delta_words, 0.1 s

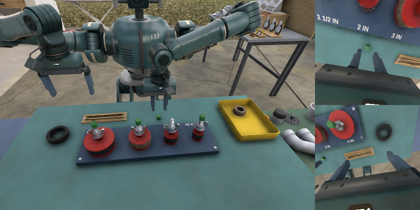R -273 302 422, 0 100 0, -100 0 -10, 110. L 9 409 468, 0 100 0, -100 0 -10, 35. Base. Camera 473, 0 65 76, 100 -1 0

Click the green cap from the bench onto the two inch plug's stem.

R tipaway 0 L down 21 B500500500
